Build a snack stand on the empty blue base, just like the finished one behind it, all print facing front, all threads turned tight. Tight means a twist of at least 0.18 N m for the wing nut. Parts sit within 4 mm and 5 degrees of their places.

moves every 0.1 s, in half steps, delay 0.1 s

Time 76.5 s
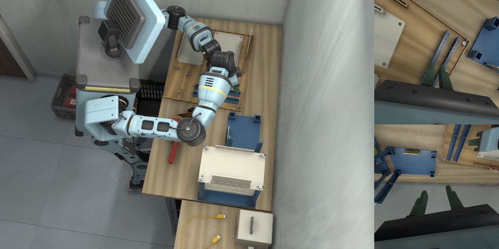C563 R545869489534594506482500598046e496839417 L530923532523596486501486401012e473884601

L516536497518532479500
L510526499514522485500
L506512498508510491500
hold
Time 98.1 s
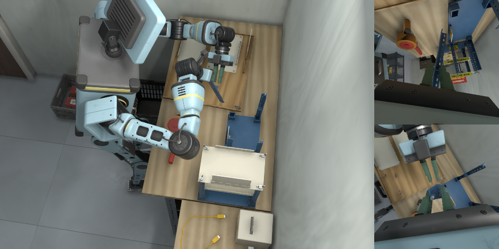C563 R516865496545583533586471457022e490835402 L524885507485564424584468456016e478889585

R528510495507534508500 L507524573502524461500
R539516489508546510500e507498515 L505540574504532454500
R544518488508552512500e507494523 L502548575507536451500
R545514489508554512500 L498548577507538451500
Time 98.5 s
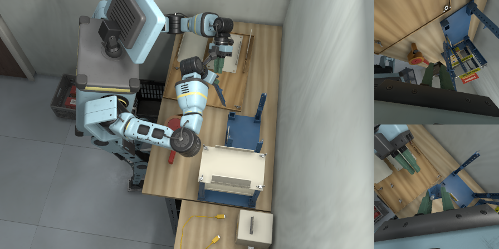C563 R523868495547585524572479434022e491835405 L525891523490569428561447441016e474890595

R543514490508554512500 L494548578508538453500
R541518489508554512500 L489548577508540455500
R542518488509556514500 L486544578511542456500
R542516488509556514500 L483544577512544458500e459512543
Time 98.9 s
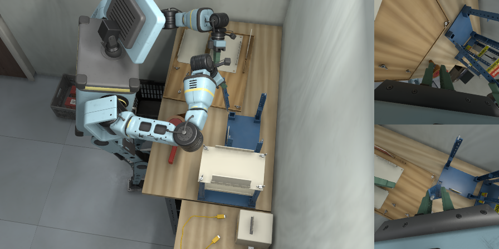C563 R532872492545589510541490409022e493836411 L523901540495576435520437425016e466892606

R541516491508554512500 L479544576510544459500
R539516491508552510500 L474542576510546461500
R534516493508546510500 L471540577511548463500
R527520493505538509500 L469540578512550465500
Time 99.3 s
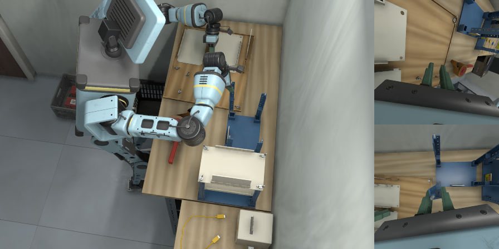C563 R541876490538592499502498400022e496837418 L518910556498582442475444421016e456895616

R519522494504524505500 L464540577512550467500
R508522498503512501500 L460536576511550469500
R502516499 L455534576512552471500
L453532574512554471500
